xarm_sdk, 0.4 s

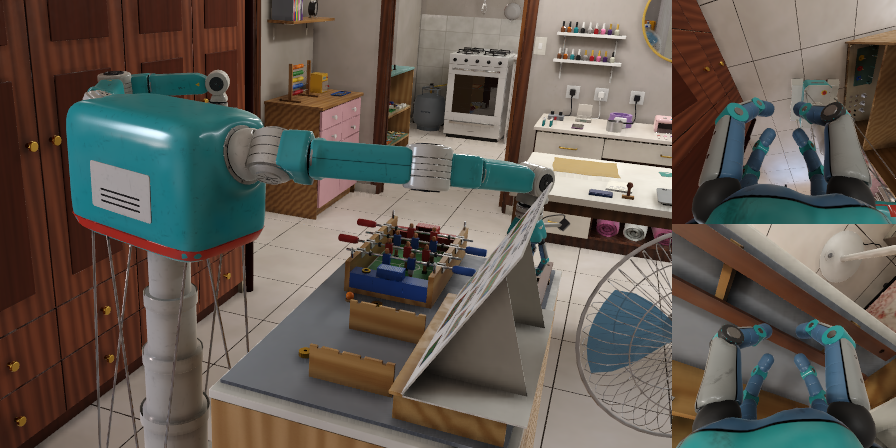R 431 -697 70, 1 -1 -100, -100 2 -1, 40, tips 0 -27 123, 26 0 123, 0 26 123, -26 0 123. L 468 293 166, -1 0 -100, 71 -70 -1, 33, tips 0 23 123, 23 0 123, 0 -23 123, -24 0 123. Base. Camera -1022 -1163 675, 78 53 -33, 57 -82 4
right.set_servo_cartesian([431.4, -696.6, 70.3, -179.6, -0.8, -91.2])
right.set_gripper_position(267)
right.move_thumb(0.0, -26.5, 123.2)
right.move_index(26.3, 0.0, 123.2)
right.move_middle(0.0, 26.5, 123.4)
right.move_ring(-26.4, 0.0, 123.2)
left.set_servo_cartesian([467.8, 292.5, 165.6, -179.5, 0.2, 45.6])
left.set_gripper_position(223)
left.move_thumb(0.0, 23.1, 123.3)
left.move_index(23.3, 0.0, 123.0)
left.move_middle(0.0, -23.4, 123.2)
left.move_ring(-23.7, 0.0, 122.8)
base.move(0.0, 0.0, 0.0)

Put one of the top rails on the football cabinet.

right.set_servo_cartesian([432.6, -697.2, 63.5, -179.3, -0.6, -108.5])
right.set_gripper_position(273)
right.move_thumb(0.0, -27.2, 123.7)
right.move_index(26.9, 0.0, 123.4)
right.move_middle(0.0, 26.8, 123.5)
right.move_ring(-26.9, 0.0, 123.4)
left.set_servo_cartesian([467.7, 292.4, 165.7, -179.5, 0.2, 45.6])
left.set_gripper_position(224)
left.move_thumb(0.0, 22.9, 123.3)
left.move_index(22.9, 0.0, 123.0)
left.move_middle(0.0, -23.5, 123.1)
left.move_ring(-23.6, 0.0, 122.8)
base.move(-0.2, 0.0, 0.0)
